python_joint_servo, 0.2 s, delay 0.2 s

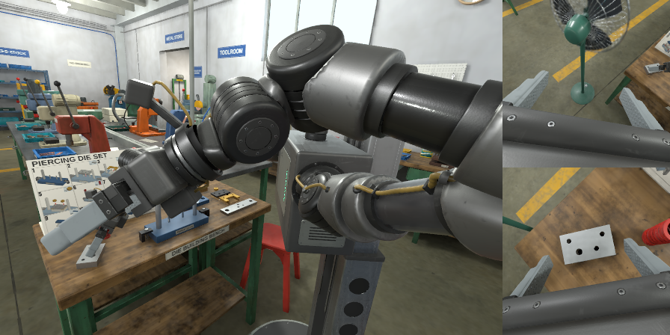R joints 91 -7 -100 53 -61 -14 -48, 707 50 61, 48 15 -87, 29 -96 0, 110. L joints 28 116 14 140 -65 4 -39, 409 449 385, 80 4 -60, -6 -99 -15, 110. Torso joints 650. Base. Camera 237 702 536, 0 -96 -29, -100 -1 6
right.servo_j([1.593, -0.118, -1.741, 0.932, -1.059, -0.239, -0.836])
right.gripper.move(0.110)
left.servo_j([0.486, 2.033, 0.246, 2.449, -1.139, 0.070, -0.674])
left.gripper.move(0.110)
torso.move(0.650)
base.move(0.000, 0.000, 0.000)

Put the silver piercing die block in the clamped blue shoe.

right.servo_j([1.587, -0.124, -1.747, 0.914, -1.049, -0.236, -0.845])
